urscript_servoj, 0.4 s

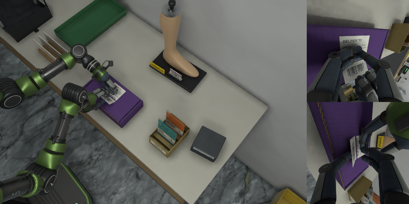R joints -27 14 100 -4 -107 16, 606 1 101, 73 11 -68, 66 13 74, 22, tips 0 -23 146, 12 15 147, -12 16 147. L joints -3 28 64 74 -80 93, 667 10 76, 12 -56 -82, 8 -82 56, 0, tips 0 8 145, 12 1 143, -12 2 143. Torso joints 632. Base. Camera 379 -602 1267, 29 33 -90, 74 -67 0
servoj([-0.4662, 0.2499, 1.7367, -0.0616, -1.8676, 0.2739]) # right
rq_move(211) # right
set_thumb([0.000, -0.023, 0.146]) # right
set_index([0.012, 0.015, 0.147]) # right
set_middle([-0.012, 0.016, 0.147]) # right
servoj([-0.0542, 0.4960, 1.1213, 1.2851, -1.3931, 1.6147]) # left
rq_move(255) # left
set_thumb([0.000, 0.008, 0.145]) # left
set_index([0.012, 0.001, 0.143]) # left
set_middle([-0.012, 0.002, 0.143]) # left
set_torso([0.632])
set_base([0.000, 0.000, 0.0000])

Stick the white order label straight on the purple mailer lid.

servoj([-0.4737, 0.2271, 1.7914, -0.0604, -1.9081, 0.2789]) # right
rq_move(225) # right
set_thumb([0.000, -0.015, 0.144]) # right
servoj([-0.0548, 0.5057, 1.0613, 1.3059, -1.3848, 1.5657]) # left
rq_move(254) # left
set_thumb([0.000, 0.006, 0.144]) # left
set_index([0.012, -0.006, 0.145]) # left
set_middle([-0.012, -0.006, 0.146]) # left
set_base([0.000, 0.000, -0.0003])
